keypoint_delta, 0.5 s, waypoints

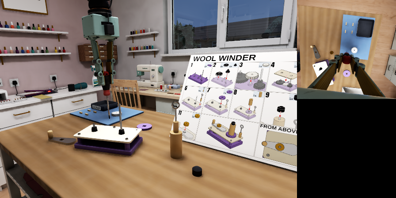R -182 86 796, 0 100 0, 66 1 75, 31. Base. Camera 270, -1 22 98, 100 4 0

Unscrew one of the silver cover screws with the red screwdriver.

R509478464515500535488500465 B500500500
